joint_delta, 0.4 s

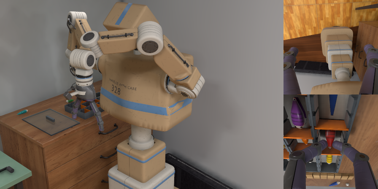R joints 30 133 -116 126 -22 -3 161, -132 -551 41, -26 0 -97, 2 -100 0, 9, tips 0 -14 146, 0 11 146. L joints 143 -5 -125 77 -63 58 -100, 401 81 294, 0 0 -100, 0 -100 0, 126, tips 0 75 146, 0 -74 147. Torso joints 462. Base. Camera 1123 956 856, -71 -60 -38, -65 76 0

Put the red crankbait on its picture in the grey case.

R473540533519491523483507t500500500i500506502 B500500500
